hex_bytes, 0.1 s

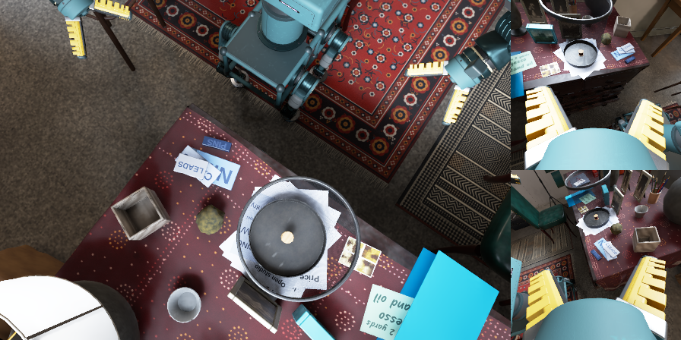R -310 699 413, 59 55 -59, -73 6 -68, 87. L 354 725 289, -66 62 -42, -54 0 84, 87. Camera 1064, 0 98 19, 100 0 0

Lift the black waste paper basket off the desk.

80280080080080180100A8008007FF8008018006D3
